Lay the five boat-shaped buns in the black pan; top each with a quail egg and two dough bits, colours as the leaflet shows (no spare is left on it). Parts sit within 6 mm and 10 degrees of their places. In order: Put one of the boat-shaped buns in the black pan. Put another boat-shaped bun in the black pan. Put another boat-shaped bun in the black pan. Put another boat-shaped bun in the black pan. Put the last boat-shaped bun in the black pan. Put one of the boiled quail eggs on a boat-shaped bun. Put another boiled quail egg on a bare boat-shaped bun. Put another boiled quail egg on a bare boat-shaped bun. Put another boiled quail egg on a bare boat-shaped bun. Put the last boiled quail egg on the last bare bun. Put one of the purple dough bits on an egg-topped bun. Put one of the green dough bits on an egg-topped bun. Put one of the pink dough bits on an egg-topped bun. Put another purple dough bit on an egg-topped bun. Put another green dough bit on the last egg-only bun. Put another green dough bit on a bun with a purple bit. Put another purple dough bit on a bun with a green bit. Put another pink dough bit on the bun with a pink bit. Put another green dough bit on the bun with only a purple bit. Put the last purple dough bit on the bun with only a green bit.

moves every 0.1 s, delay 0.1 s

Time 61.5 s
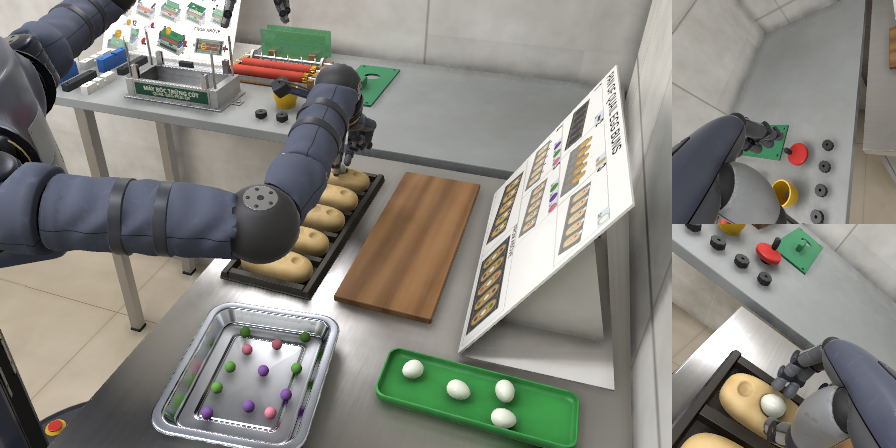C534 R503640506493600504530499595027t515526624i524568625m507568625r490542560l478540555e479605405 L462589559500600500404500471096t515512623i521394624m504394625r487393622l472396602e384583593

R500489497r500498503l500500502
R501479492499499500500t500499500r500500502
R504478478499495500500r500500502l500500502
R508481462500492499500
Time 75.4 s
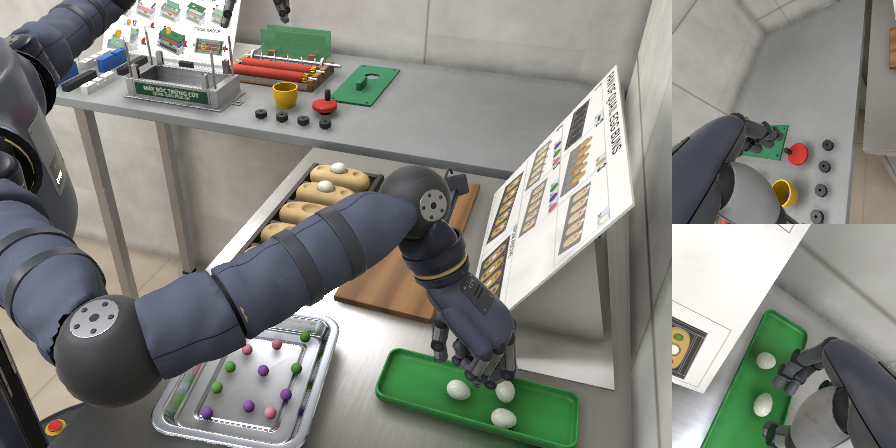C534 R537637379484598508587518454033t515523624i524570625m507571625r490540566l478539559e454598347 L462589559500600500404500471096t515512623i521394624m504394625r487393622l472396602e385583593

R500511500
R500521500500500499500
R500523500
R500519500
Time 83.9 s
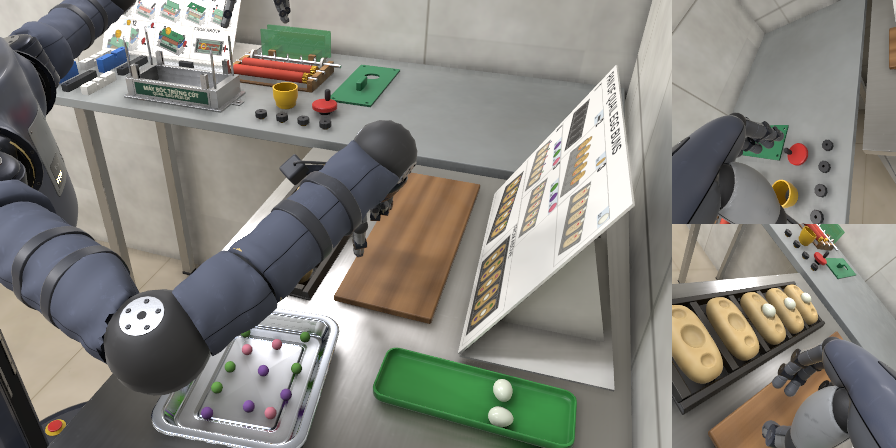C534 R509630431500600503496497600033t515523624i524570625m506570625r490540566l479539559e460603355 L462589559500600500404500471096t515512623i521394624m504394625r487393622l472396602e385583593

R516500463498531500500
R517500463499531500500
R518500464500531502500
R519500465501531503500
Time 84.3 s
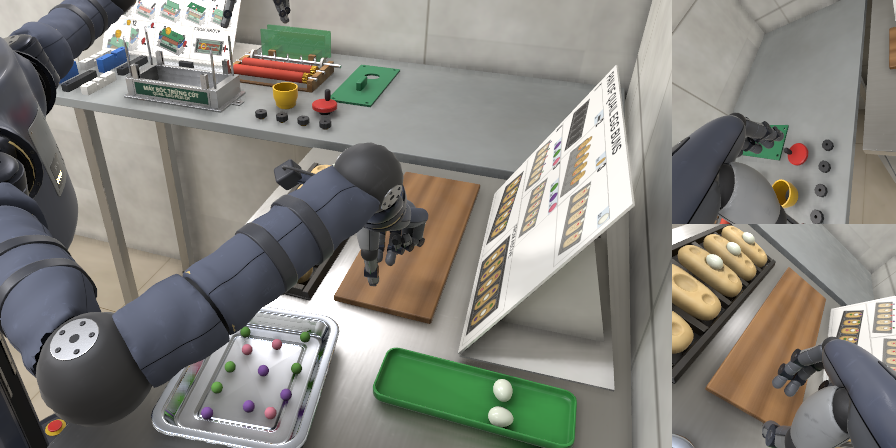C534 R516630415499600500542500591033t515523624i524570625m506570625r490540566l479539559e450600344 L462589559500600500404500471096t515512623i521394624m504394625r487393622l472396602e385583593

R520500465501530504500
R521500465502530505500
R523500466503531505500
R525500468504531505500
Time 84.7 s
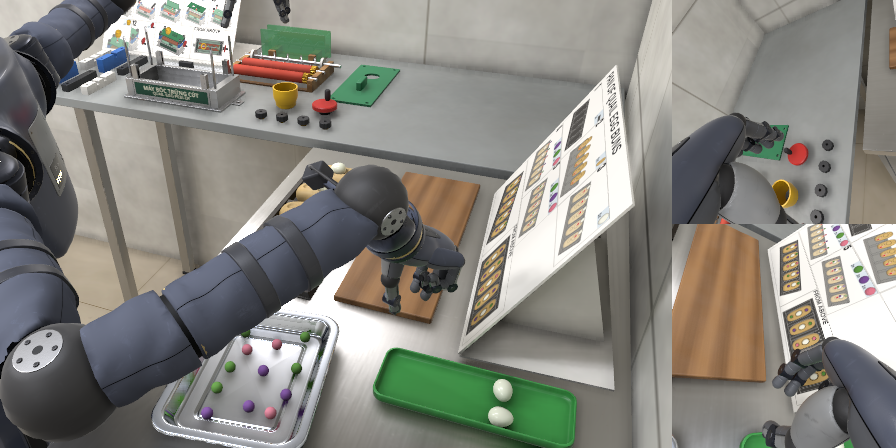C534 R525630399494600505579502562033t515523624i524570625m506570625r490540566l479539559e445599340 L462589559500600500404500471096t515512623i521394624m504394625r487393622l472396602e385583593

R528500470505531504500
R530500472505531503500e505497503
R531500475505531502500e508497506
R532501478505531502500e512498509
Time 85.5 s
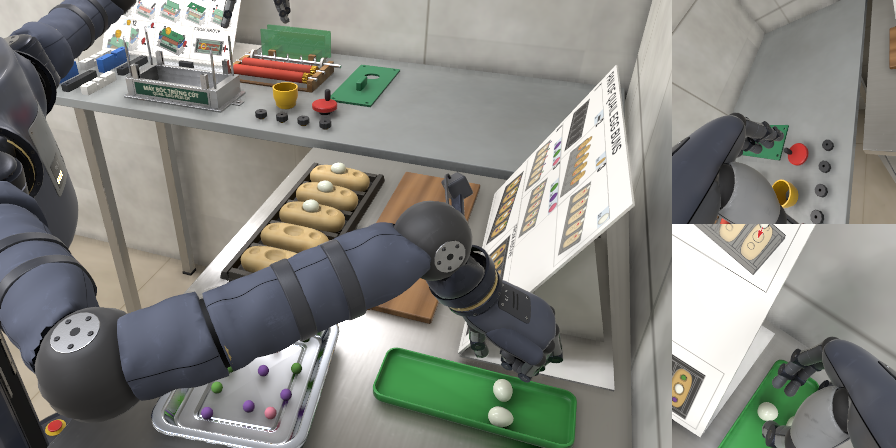C534 R550633378500596527597506476033t515523624i524570625m506570625r490540566l479539559e450599344 L462589559500600500404500471096t515512623i521394624m504394625r487393622l472396602e385583593

R503510499501508500500
hold
hold
hold
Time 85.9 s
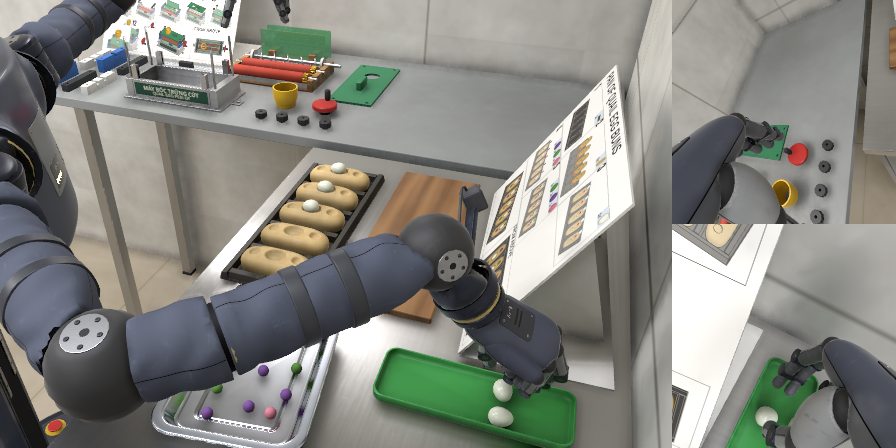C534 R552637377503596528594507466033t515523624i524570625m506570625r490540566l479539559e451600345 L462589559500600500404500471096t515512623i521394624m504394625r487393622l472396602e385583593

hold
R498511500
R497522501501500500500
R498524500
R499519500
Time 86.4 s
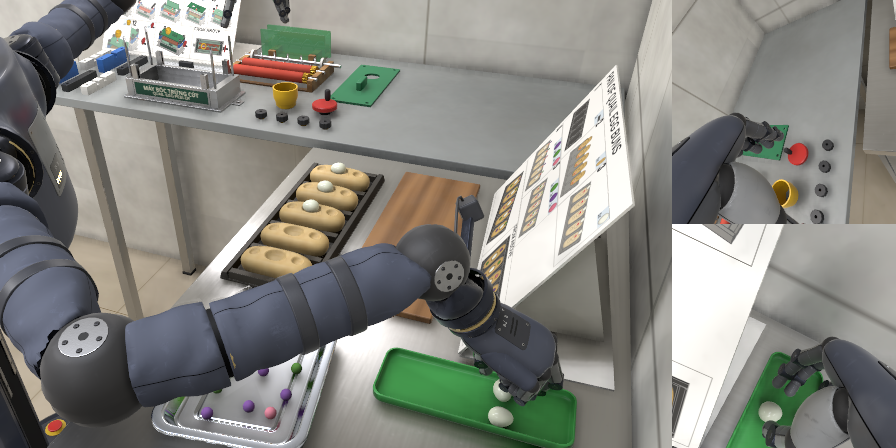C534 R551641378503596529594507466033t515523624i524570625m506570625r490540566l479539559e451602344 L462589559500600500404500471096t515512623i521394624m504394625r487393622l472396602e385583593

R499511500
hold
hold
hold
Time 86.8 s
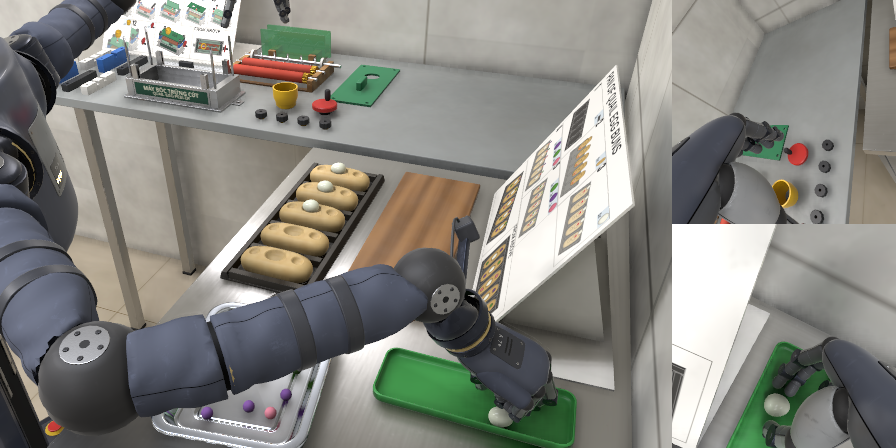C534 R551647378503596529594507466033t515523624i524570625m506570625r490540566l479539559e450603344 L462589559500600500404500471096t515512623i521394624m504394625r487393622l472396602e385583593

Rm500501500
Rt500502500i500497500m500498500
Rt500505500i500495500m500496500
Ri500495500
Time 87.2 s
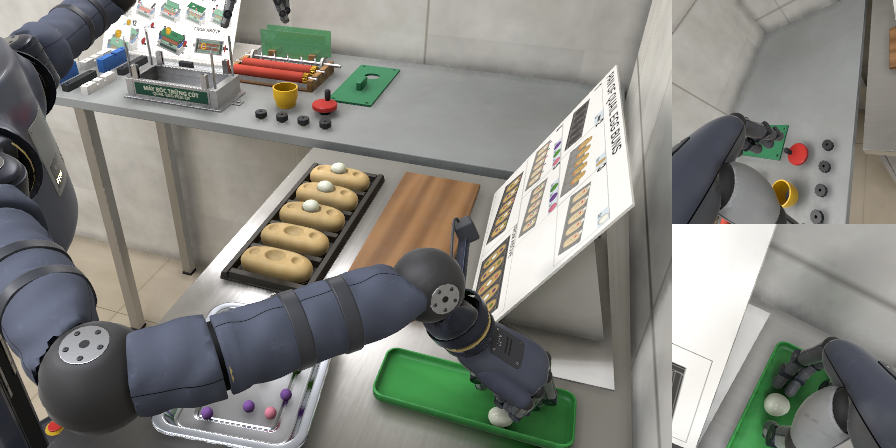C534 R551647378503596529594507466032t515523624i524570625m506570625r490540566l479539559e450603344 L462589559500600500404500471096t515512623i521394624m504394625r487393622l472396602e385583593

Rt500504500i500494500m500496500
Rt500504500i500494500m500496500
Ri500494500m500496500
R500500500t500504500i499494500m500496500
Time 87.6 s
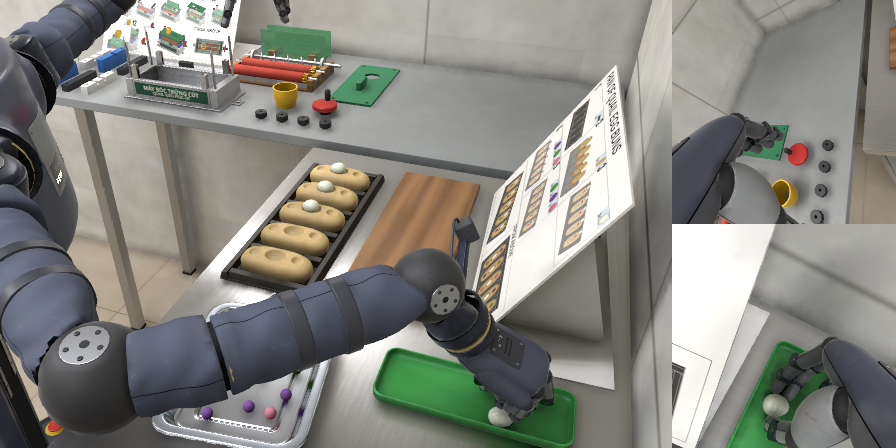C534 R551647378503596529594507466021t515528624i524563626m506565625r490540566l479539559e450603344 L462589559500600500404500471096t515512623i521394624m504394625r487393622l472396602e385583593

Rt500499500i499499499m500496500
Ri499500499m500496500
Rt501504499i500496499m500500499
R500499500t501509498i500494499m500500499r500500498l500500498
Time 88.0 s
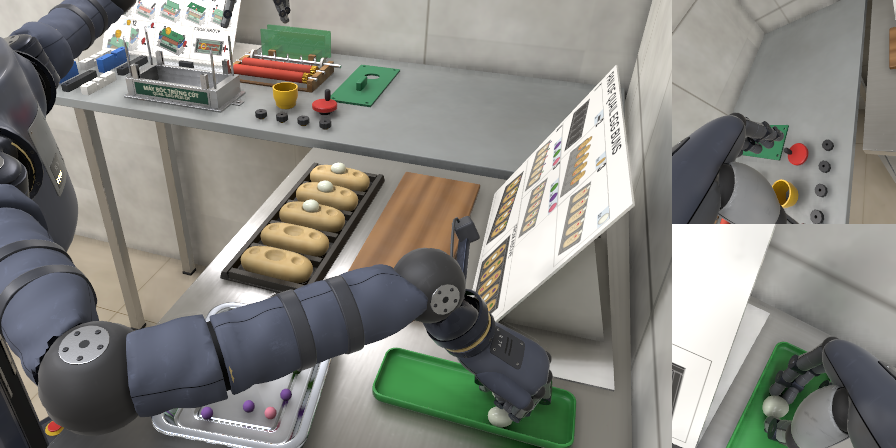C534 R551647378503596529594507466019t515527625i524561625m506561625r490540566l479539559e450603344 L462589559500600500404500471096t515512623i521394624m504394625r487393622l472396602e385583593

R500487500t500508499m500501500r500500497
R500472500500499499500t500506499i499496499l500500497
R498468502499489500500m500499500r500500497
R495472503497476500500t502505499i499495499l500501498
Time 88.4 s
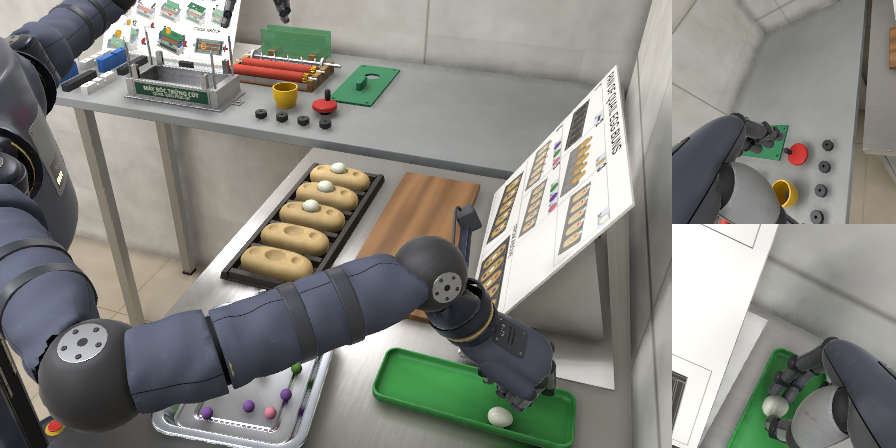C534 R551641378504596529594507467017t514529625i525560626m507562625r490540563l479539557e450602344 L463589559500600500404500471096t515512623i521394624m504394625r487393622l472396602e385583593

R491479505495469499500e501493500
R485485508495468499500e498494498
R480491509496468499500r500501499e495497496
R477496510496468498500t501506498
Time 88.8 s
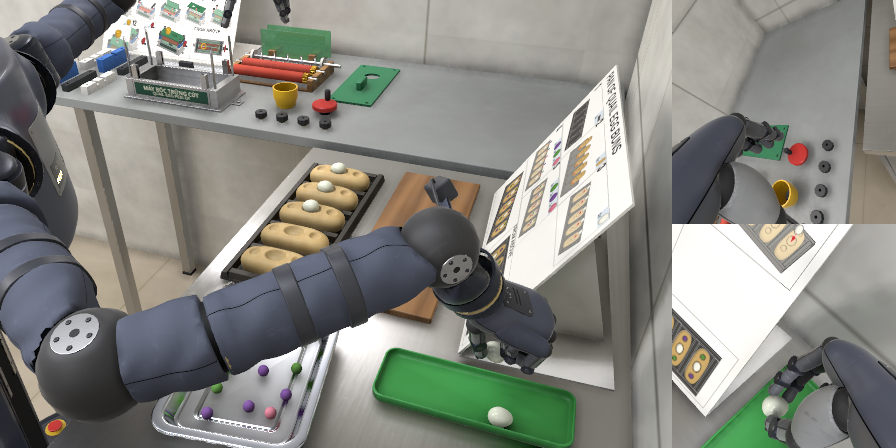C534 R546631380493597522600505507017t515529625i525560626m507562625r490540561l478540555e450599344 L462589559500600500404500471096t515512623i521394624m504394625r487393622l472396602e385583593

R477498512496468497500m500498499l500500499
R477500512497468497500t502507498i498494498r499501499
R478500513497468497500t502507499
R479500514497468497500r500500499l501500499
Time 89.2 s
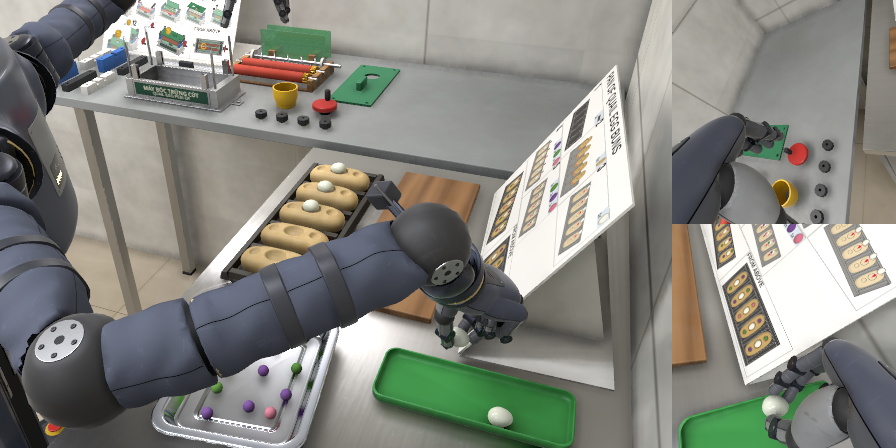C534 R536630385489599512585503553017t515529624i525560626m507561625r490541560l478540555e448599342 L462589559500600500404500471096t515512623i521394624m504394625r487393622l472396602e385583593

R479500516498468496500
R479500516499468496500
R479500516499469496500
R480500517499469496500
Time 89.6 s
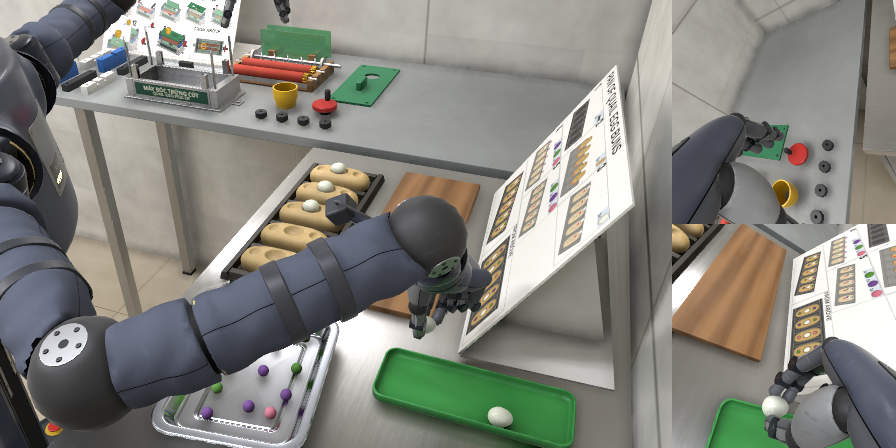C534 R527630391492600503550502587017t515529625i524560626m507561625r490541560l479540554e449601343 L462589559500600500404500471096t515512623i521394624m504394625r487393622l472396602e385583593

R480500517500468496500e507499506
R480500517501468496500
R481500517501469497500
R481500518501469499500
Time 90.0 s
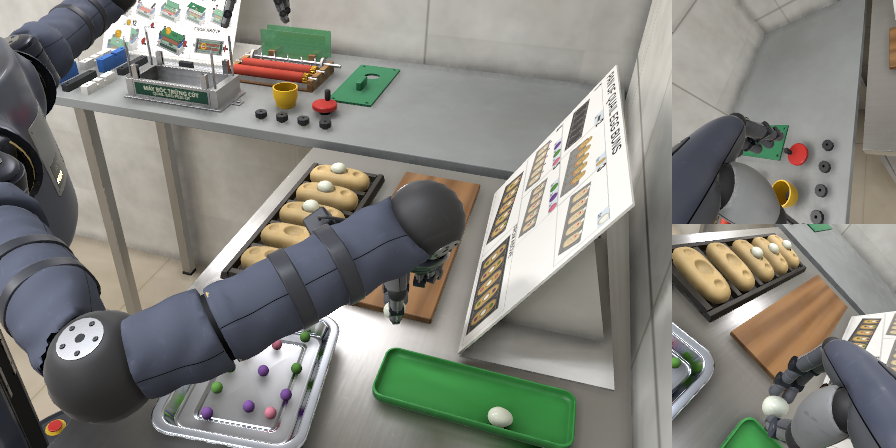C534 R518630398498600500504500600017t515529625i524560626m507561625r490541559l479540554e452601345 L462589559500600500404500471096t515512623i521394624m504394625r487393622l472396602e385583593

R482500518501468500500
R482500518500468500500
R482500518500469500500
R482499518500469500500m499500500r500500499e515498518
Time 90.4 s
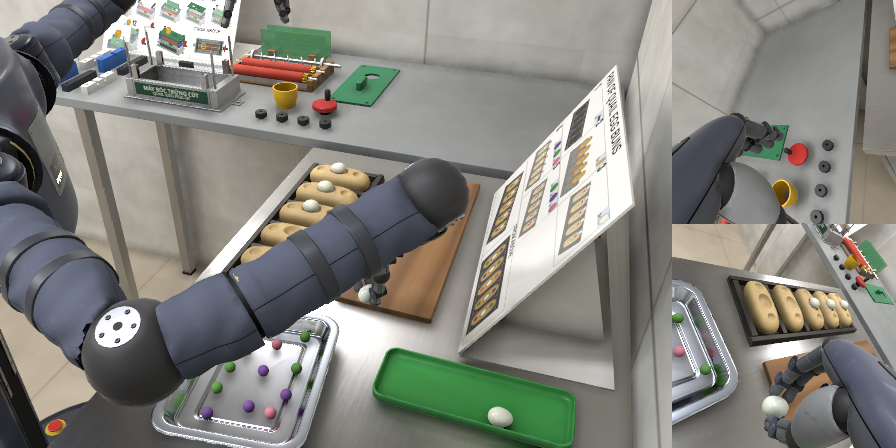C534 R510630407500600500457500590017t515529625i524560626m507561625r490541559l479540554e458602352 L462589559500600500404500471096t515512623i521394624m504394625r487393622l472396602e385583593

R482500518500469500500e515498519
R482500518500469501500e514496519
R483500519500469501500t501506499e513489518
R483500519499469500500t501505499i499495498m501500500r499500501e512484517
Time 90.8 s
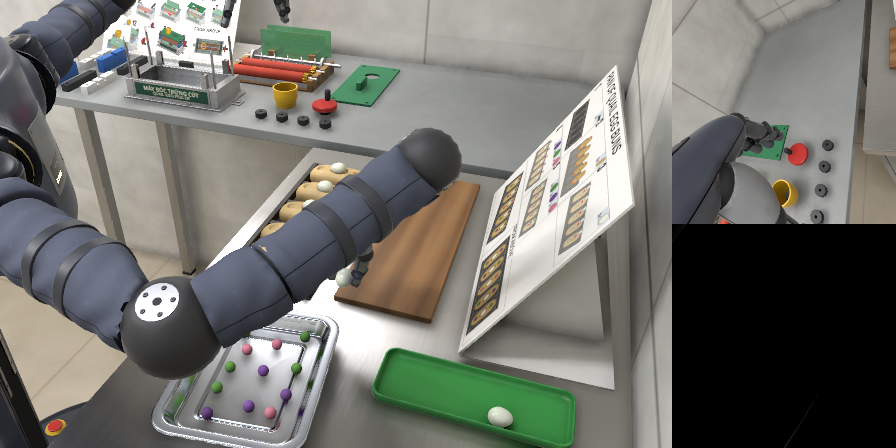C534 R503630415500600501420499560017t515529625i524560626m506561625r490541559l479540554e464602359 L462589559500600500404500471096t515512623i521394624m504394625r487393622l472396602e384583593

R482500519499469500500m501499500l500500501e510481518 Le500499500
R482500518500468500500e510477519
R482500518500468500500t502506499e509475520
R482500518500469501500t502507498e507474520
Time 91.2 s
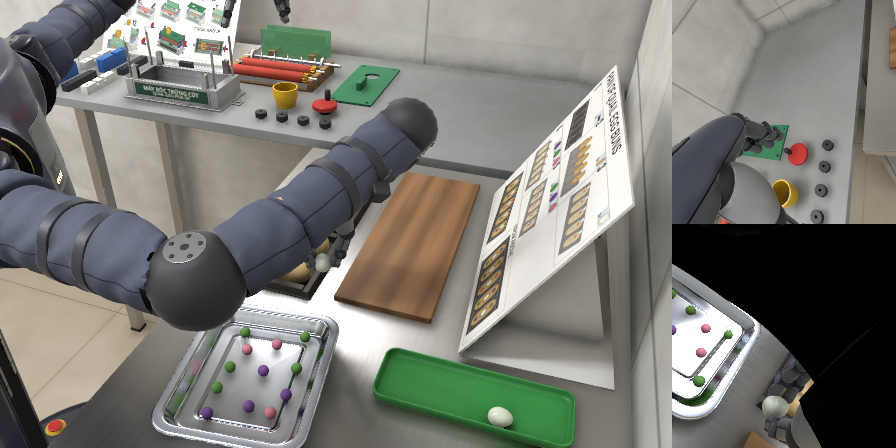C534 R495630423500600500401500516017t515529625i524560626m507561625r490541560l479540554e469593367 L462589559500600500404500471096t515512623i521394624m504394625r487393622l472396602e385584593

R482500518500469501500i499494498e506475521
R482501519500469500500r500500499l500500499e505477522
R482501519500469500500e505480524
R482501518500469500500e504483523
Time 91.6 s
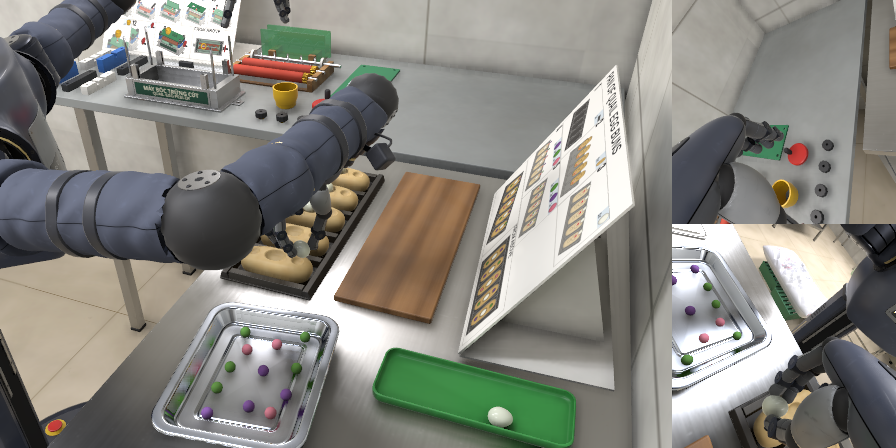C534 R487631431500600499405500468017t515529624i524560626m507561625r490541560l478540554e472582376 L462589559500600500404500471096t515512623i521394624m504394625r487393622l472396602e385583593

R483502517500470500500e503483523
R484504516500472500500e500478524
R488506512500477500500e498479520
R493507508500483501500e499488514
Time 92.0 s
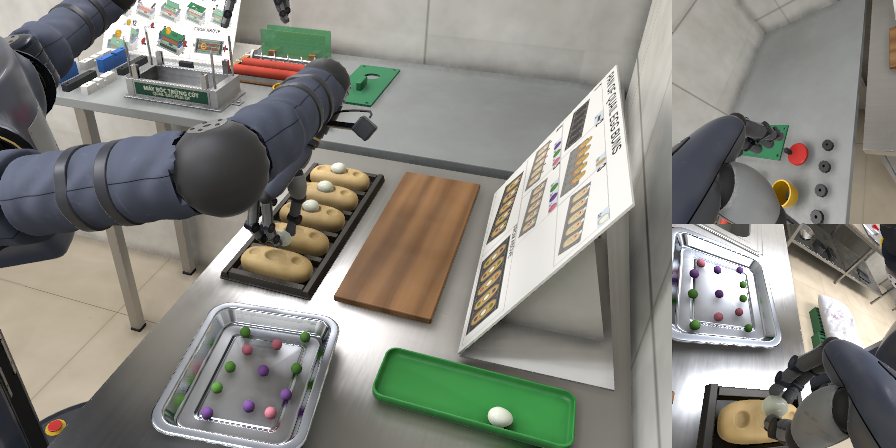C534 R480632439500600499430500429017t515529624i524560626m507561625r490541559l478540554e473574387 L462589559500600500404500471096t515512623i521394624m504394625r487393622l472396602e385583593

R497505503500490501500
hold
hold
hold
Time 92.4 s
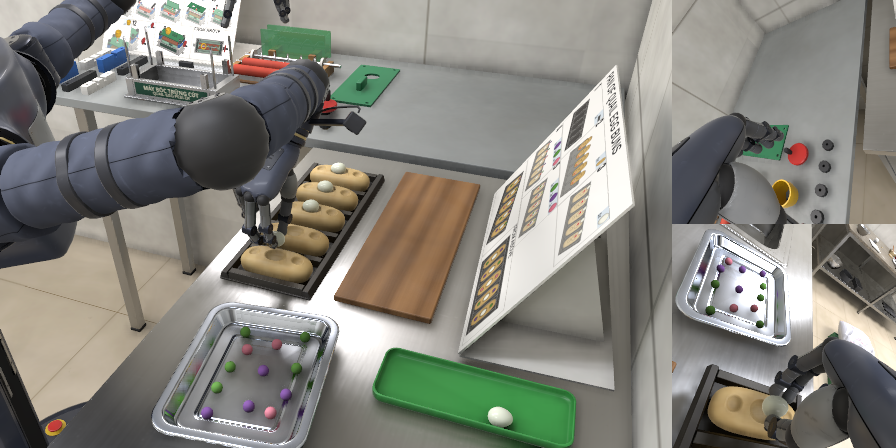C534 R478634441500600499443499418017t515529624i524560626m507561625r490541559l478540554e473571391 L462589559500600500404500471096t515512623i521394624m504394625r487393622l472396602e385583593

R499503501500503497500 Le498497501
R498506501499505494500
R497508500498506493500
R497509500498506493500
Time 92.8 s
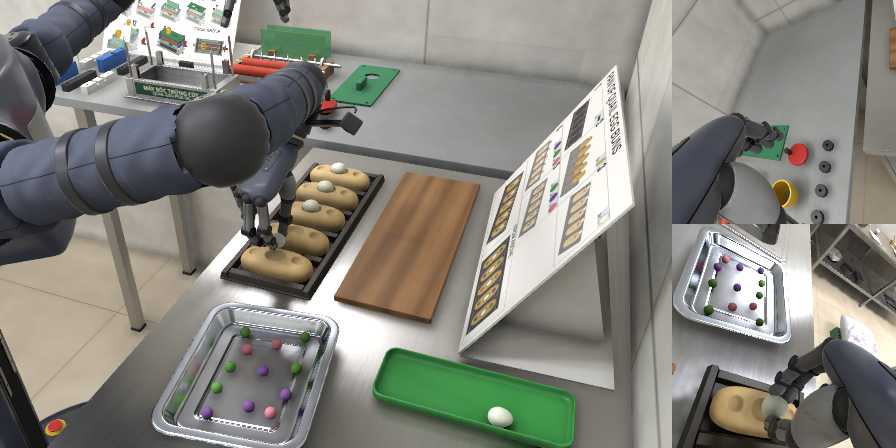C534 R478635441504600498440501420017t515529624i524560626m507561625r490541559l478540554e473570391 L462588559500600500404500471096t515512623i521394624m504394625r487393622l472396602e384582593

R498509500499504495500
R499509500500502497500
hold
R500501500
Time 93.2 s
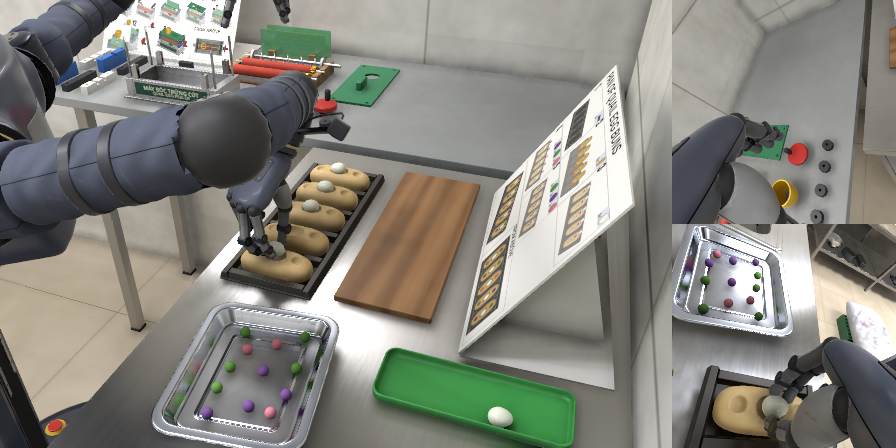C534 R477639441512599496435505424017t515529624i524560626m507561625r490541559l478540554e473571391 L462589559500600500404500471096t515512623i521394624m504394625r487393622l472396602e384583593

hold
R500500500
Rt501505499i499496499
Rt500502500i500498500
Rt500499500i500501500m500501500
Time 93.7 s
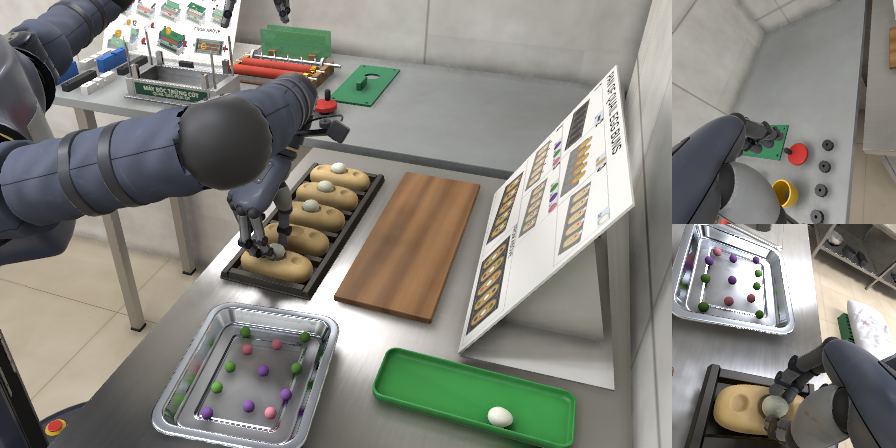C534 R477640441512599496435505424017t515529624i524560626m507561625r490541559l478540554e474571391 L462589559500600500404500471096t515512623i521394624m504394625r487393622l472396602e384583593

Rt500498500i500502500m500503500
Rt500497500i500504500m500504500
Rt500496500i500504500m500505500
Rt500495499i500509499m500507500r500500502l501499502
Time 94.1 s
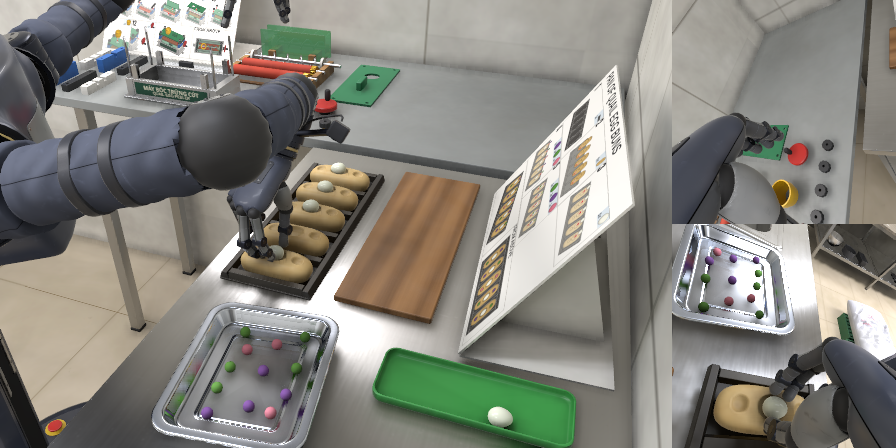C534 R477640441512599496435505424023t515526625i524563626m507564625r490541559l478540554e474571391 L462589559500600500404500471096t515512623i521394624m504394625r487393622l472396602e384583593

Rt500497499r500499505l501498503
Rt500499500l501498503
Rr500499504l501499502
R500498500r500500502l501500502
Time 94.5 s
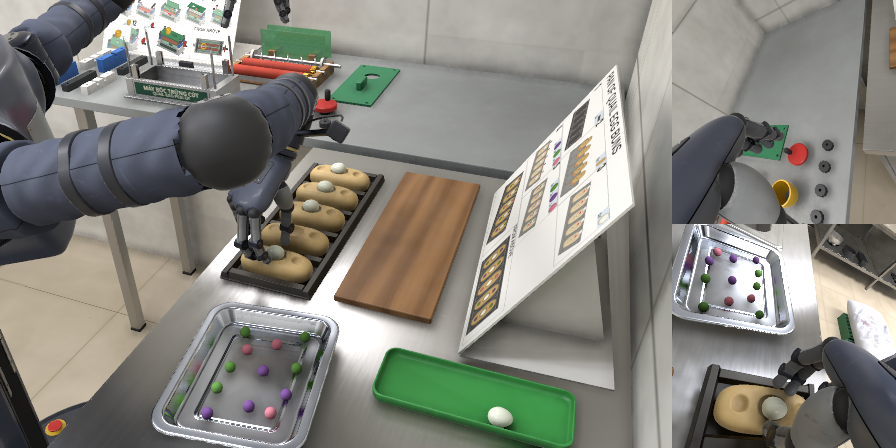C534 R477640441512599496435505424033t515523624i524571625m507570625r490540564l479538557e474571391 L462589559500600500404500471096t515512623i521394624m504394625r487393622l472396602e384583593

R501489498r500500502
R504481496500503500500
R508481492500513501500l500501501e495491490
R513485488500523502500e495495485
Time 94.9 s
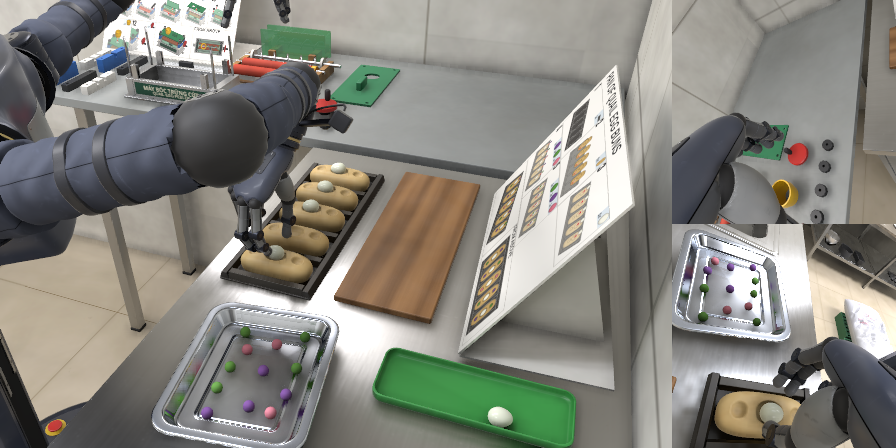C534 R478634440511599496432505427033t515523624i524571625m507571625r490540566l479538558e473569390 L462589559500600500404500471096t515512623i521394624m504394625r487393622l472396602e384583593

R517490484501528502500e496502481
R519494481501530501500l500500501e495504478
R520497480501531501500e495505478
R520498481502531501500e495506479
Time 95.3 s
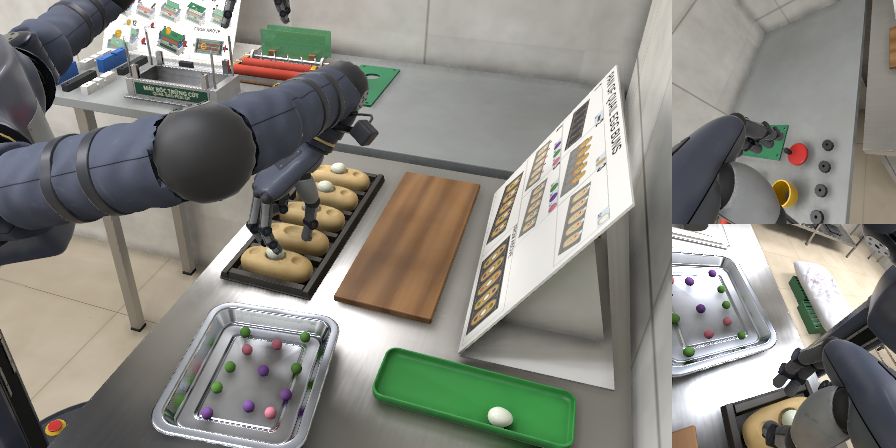C534 R486630432506600493407503463033t515523624i524571625m507571625r490540566l479539559e470569382 L462589559500600500404500471096t515512623i521394624m504394625r487393622l472396602e384583593

R519500481502530501500e494507478
R519500480502530501500e493507478
R520500480502531501500e492507478
R520500480502531500500e491505479
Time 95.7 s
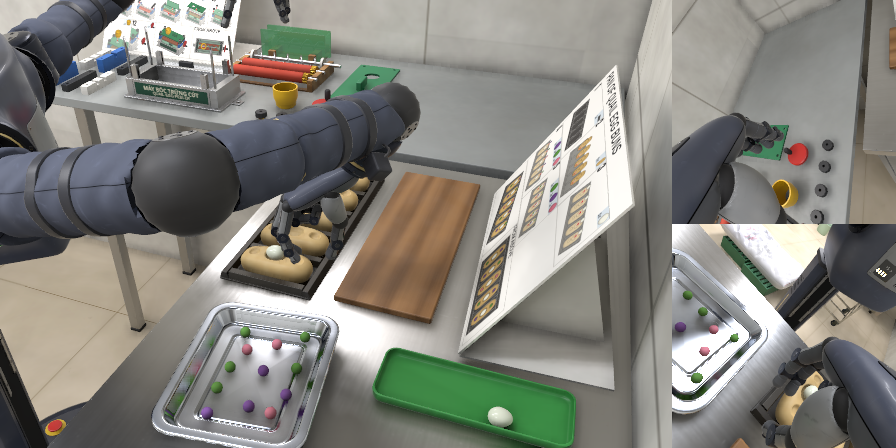C534 R494630424501600494400502509033t515523624i524571625m507571625r490540566l479539560e468572373 L462589559500600500404500471096t515512623i521394624m504394625r487393622l472396602e384583593

R519500481502530500500
R519500481502530500500
R519500480502531499500
R519500480502531499500
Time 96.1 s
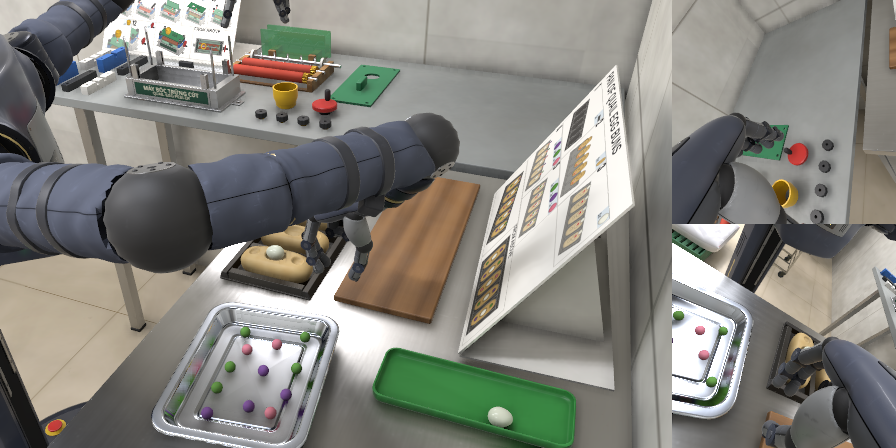C534 R503630415499600497416501554033t515523624i524571625m507571625r490540566l479539560e464575364 L462589559500600500404500471096t515512623i521394624m504394625r487393622l472396602e384583593

R519500480502530499500
R519500481502530499500
R519499481501531499500
R519499481500531499500
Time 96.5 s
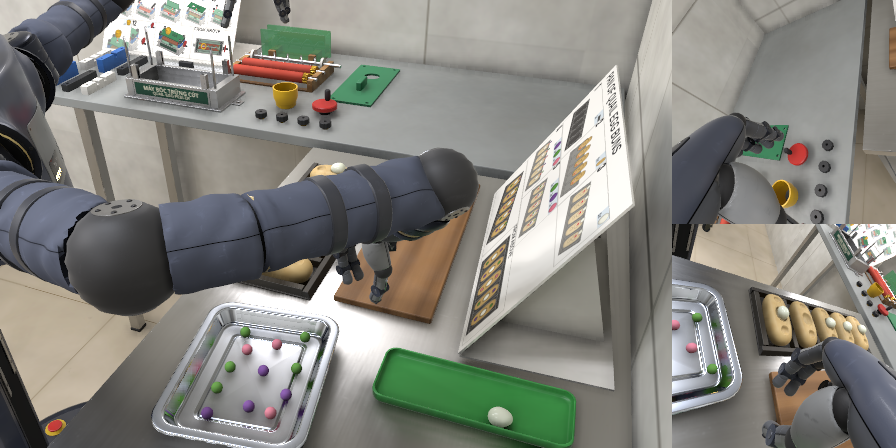C534 R511630407499600500450499586033t515523624i524571625m507571625r490540566l479539560e458579354 L462589559500600500404500471096t515512623i521394624m504394625r487393622l472396602e384583593

R519500481499530499500
R519500481498530499500
R519500481497531500500
R519500482496531500500
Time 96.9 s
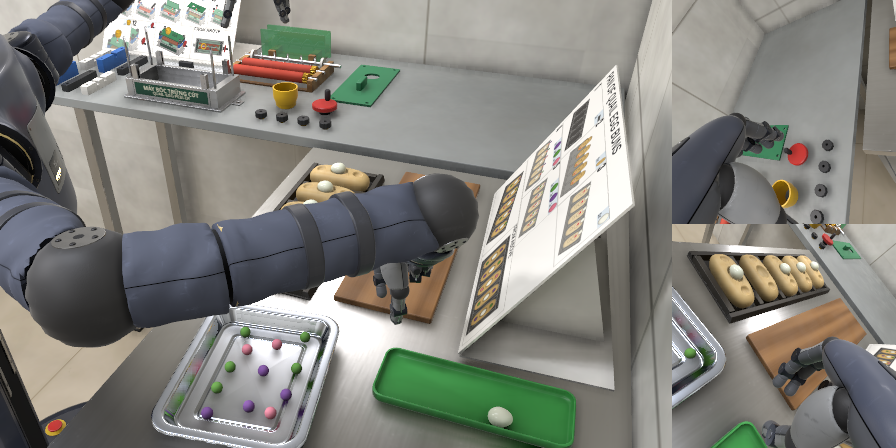C534 R520630398500600498495502600033t515523624i524571625m507571625r490540566l479539560e452581348 L462589559500600500404500471096t515512623i521394624m504394625r487393622l472396602e384583593

R519500482495531500500
R519500482495530501500
R520499481495531502500
R520500481496531503500
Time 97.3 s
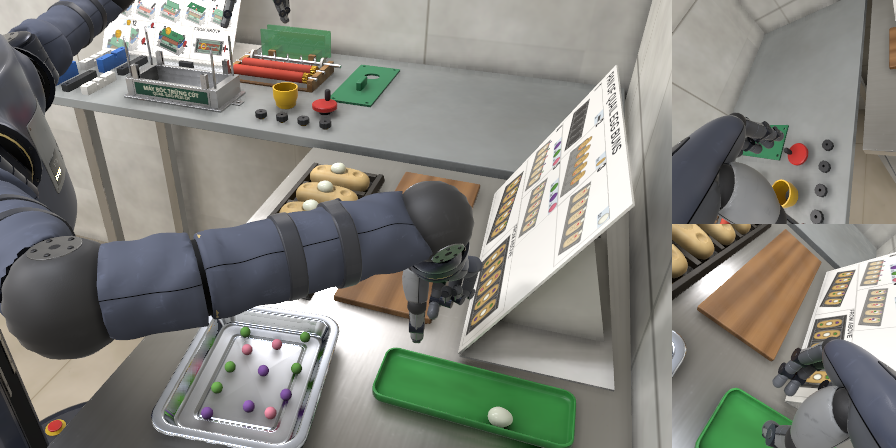C534 R528630389495600493540509591033t515523624i524571625m507571625r490540566l479539560e449581345 L462589559500600500404500471096t515512623i521394624m504394625r487393622l472396602e384583593

R520500481496531503500
R520500481496531503500
R520500481497531503500
R520500481497531503500
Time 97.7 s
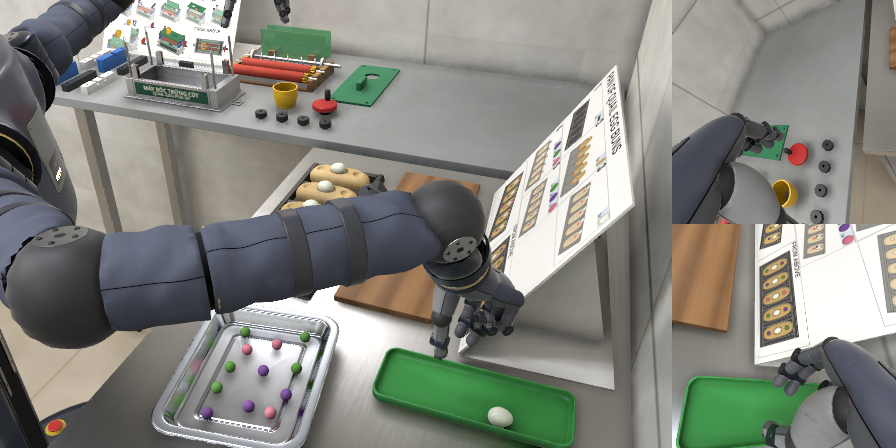C534 R536630380486599492577516562033t515523624i524571625m507571625r490540566l479539560e450579346 L462589559500600500404500471096t515512623i521394624m504394625r487393622l472396602e384583593

R520502481498530504500e511501510
R520504481499530505500
R518508482499530505500
R515510485499527504500
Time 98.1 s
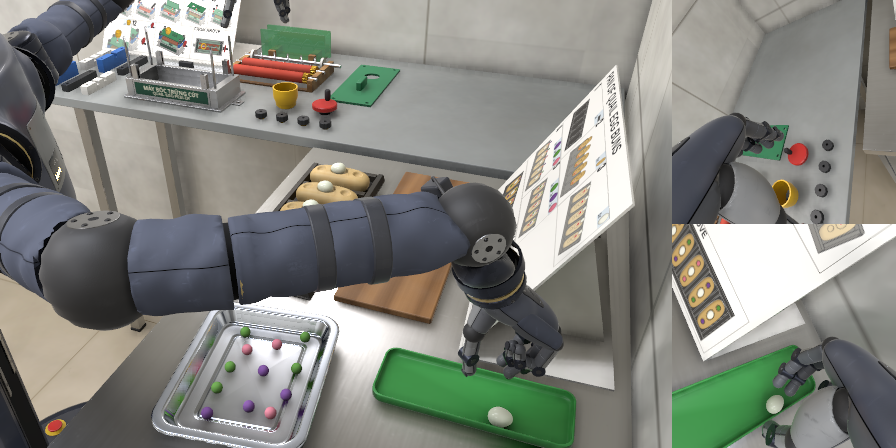C534 R545631372477597499595523520033t515523624i524571625m507571625r490540566l479539560e454579350 L462589559500600500404500471096t515512623i521394624m504394625r487393622l472396602e384582593

R509511490499521503500
R504510495499515502500e503505504
R501506498500508500500e502504500
R500502500500503500500e500501500
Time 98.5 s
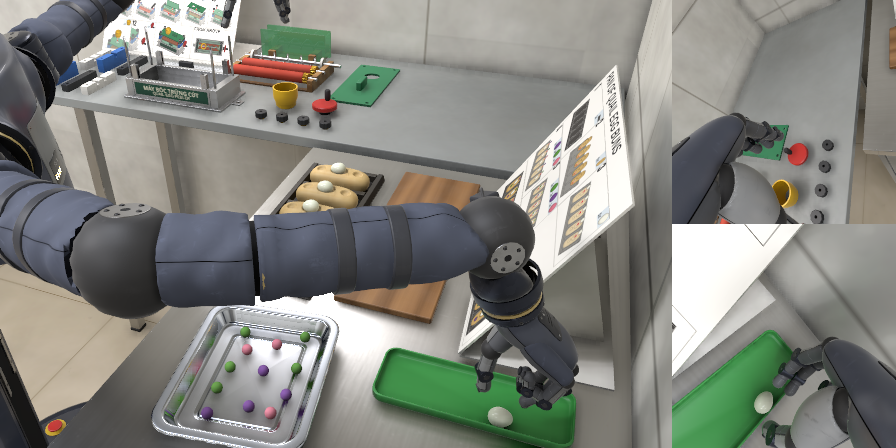C534 R548636368473596505596527492033t515523624i524571625m507571625r490540566l479539560e459580355 L462589559500600500404500471096t515512623i521394624m504394625r487393622l472396602e384583593

Re500501500
hold
hold
hold
hold
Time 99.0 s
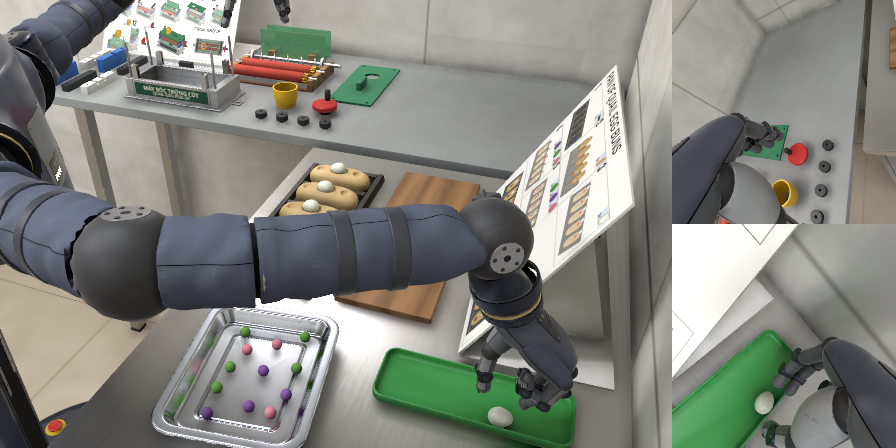C534 R548636369473596505596527491033t515523624i524571625m507571625r490540566l479539560e459580354 L462589559500600500404500471096t515512623i521394624m504394625r487393622l472396602e384583593

R500507500
R500514500
R499518500
R499519500500499501500
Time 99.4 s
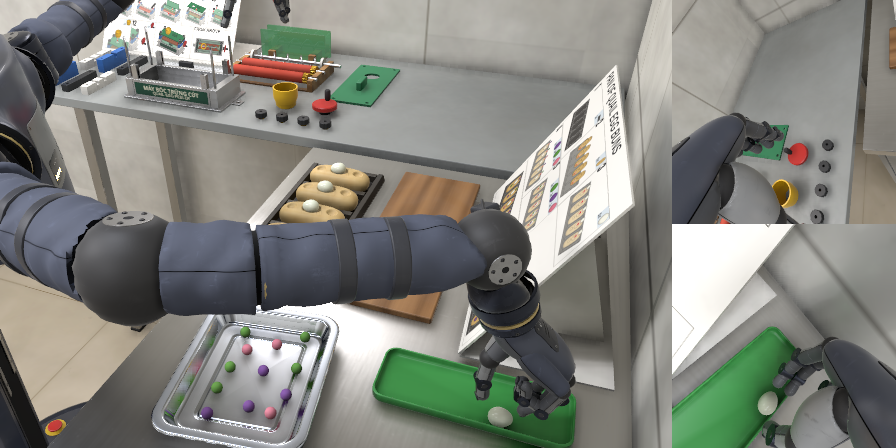C534 R548640369473596505596527491033t515523624i524571625m507571625r490540566l479539560e459582354 L462589559500600500404500471096t515512623i521394624m504394625r487393622l472396602e384583593

R500516500
R500511500
R499506500
hold
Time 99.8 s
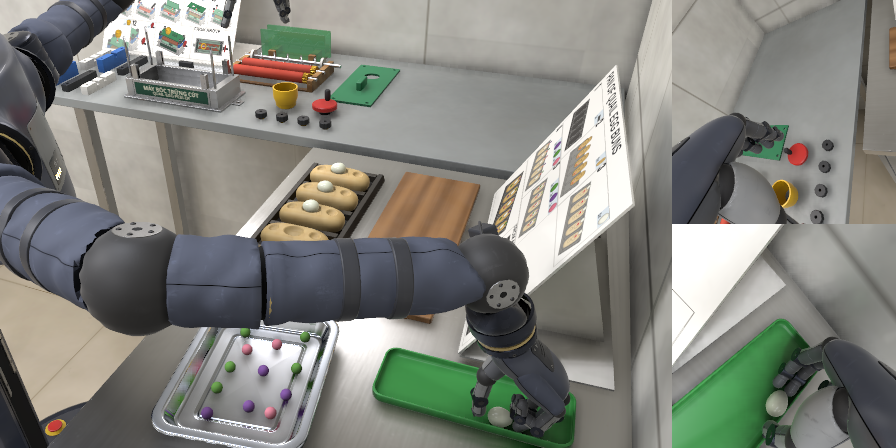C534 R548646368472596505596528492033t515523624i524571625m507571625r490540566l479539560e459584354 L462589559500600500404500471096t515512623i521394624m504394625r487393622l472396602e384583593

hold
Ri499500501
hold
hold
